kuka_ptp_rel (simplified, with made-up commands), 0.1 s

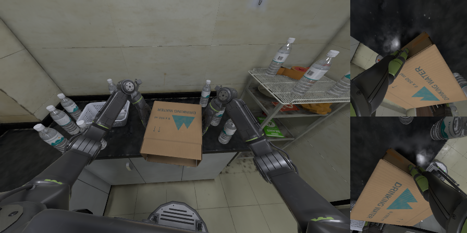R joints 50 16 -35 80 64 -99 131, 534 -24 963, -2 90 -43, -4 -43 -90, 30, tips 56 104 75, 27 143 97, 5 154 101, -17 145 97, -40 123 85. L joints 47 28 -27 80 70 -103 119, 537 151 967, -1 -90 -43, 3 -43 90, 30, tips 55 -104 74, 27 -143 97, 5 -153 102, -17 -145 98, -40 -123 85. Torso joints 466. Base. Head 7 46. Camera 104 11 1435, 68 8 -73, 12 -99 0

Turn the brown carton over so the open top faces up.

R: PTP_REL {A1 0.62, A2 -0.87, A3 -0.24, A4 -3.97, A5 0.55, A6 -0.24, A7 -1.81}
R: GRIP(14.8)
R: SET_thumb({thumb_x 1.3, thumb_y -0.2, thumb_z -1.4})
R: SET_middle({middle_x -0.9, middle_y -0.4, middle_z -0.2})
L: PTP_REL {A1 0.83, A2 -0.95, A3 -0.70, A4 -3.76, A5 -0.09, A6 -0.44, A7 -0.81}
L: GRIP(14.7)
